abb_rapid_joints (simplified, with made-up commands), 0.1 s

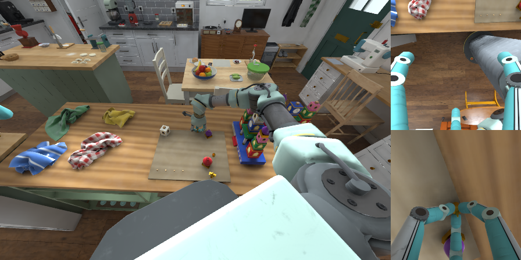R joints 77 39 -106 77 -122 70 -77, 581 -285 35, 14 -2 -99, 21 -98 5, 8, tips 0 -10 144, 11 7 145, -11 7 145. L joints 136 49 -94 104 -109 144 -85, 371 260 532, 0 0 -100, 0 -100 0, 142, tips 0 82 147, 71 -41 147, -71 -41 147. Torso joints 500. Base. Head -26 49. Camera 96 -34 671, 58 -28 -76, -44 -90 0
T_ROB_R: MoveAbsJ [77.4,38.8,-105.5,77.2,-121.6,70.2,-77.1], v10, fine, tool0;
T_ROB_R: g_MoveTo 8.2;
T_ROB_R: Set_thumb [0.0,-10.4,144.4];
T_ROB_R: Set_index [10.8,7.1,145.3];
T_ROB_R: Set_middle [-11.2,6.8,145.1];
T_ROB_L: MoveAbsJ [136.2,48.7,-94.1,104.1,-108.6,144.1,-85.3], v10, fine, tool0;
T_ROB_L: g_MoveTo 142.1;
T_ROB_L: Set_thumb [0.0,82.0,146.6];
T_ROB_L: Set_index [71.1,-41.0,146.5];
T_ROB_L: Set_middle [-71.1,-41.0,146.5];
Set_torso [499.5];
Set_base [0.0,0.0,0.0];
Set_head [-25.9,49.4];

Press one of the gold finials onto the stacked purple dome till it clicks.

T_ROB_R: MoveAbsJ [81.1,40.2,-106.0,80.6,-121.5,74.0,-76.5], v150, fine, tool0;
T_ROB_R: g_MoveTo 48.0;
T_ROB_R: Set_thumb [0.0,24.3,115.6];
T_ROB_R: Set_index [-31.1,-18.4,94.4];
T_ROB_R: Set_middle [30.7,-17.4,96.1];
Set_head [-25.8,49.4];
